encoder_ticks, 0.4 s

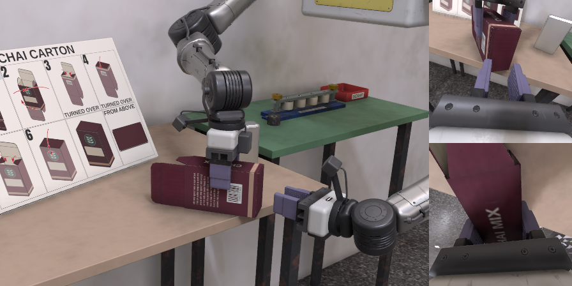R joints 56 7 -80 71 56 -84 -57, 521 31 869, 0 0 -100, -86 -51 0, 53. L joints 18 30 -40 69 139 -62 67, 478 152 847, 16 -99 -1, -99 -16 1, 29. Torso joints 440. Base. Camera 1259 744 1277, -67 -67 -31, -72 70 4
2684,2122,1140,2860,2686,1088,1400,53,2257,2394,1596,2828,3628,1340,2805,29,440,0,0,2048

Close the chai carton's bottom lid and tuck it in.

2684,2122,1140,2859,2686,1088,1399,51,2260,2410,1592,2820,3629,1295,2804,29,440,0,0,2048
